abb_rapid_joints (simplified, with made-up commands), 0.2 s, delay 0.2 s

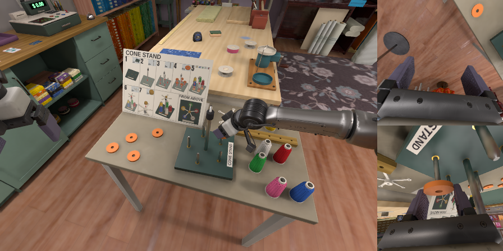R joints 98 57 -110 101 -102 46 26, 602 -306 109, 48 22 -85, -41 91 0, 51. L joints 118 38 -102 87 112 -97 49, 556 217 334, 0 0 -100, 0 -100 0, 94. Torso joints 577. Base. Head -20 47. Camera 235 -27 606, 64 -23 -73, -34 -94 0
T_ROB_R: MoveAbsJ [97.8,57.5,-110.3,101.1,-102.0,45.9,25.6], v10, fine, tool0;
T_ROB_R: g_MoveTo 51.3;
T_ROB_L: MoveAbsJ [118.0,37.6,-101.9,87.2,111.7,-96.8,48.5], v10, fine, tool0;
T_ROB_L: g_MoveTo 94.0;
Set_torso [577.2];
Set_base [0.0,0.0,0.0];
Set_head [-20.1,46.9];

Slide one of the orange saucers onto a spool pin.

T_ROB_R: MoveAbsJ [92.9,56.5,-110.9,99.4,-106.2,41.8,27.4], v150, fine, tool0;
T_ROB_R: g_MoveTo 45.8;
Set_base [0.2,-0.1,0.0];
Set_head [-19.9,47.0];
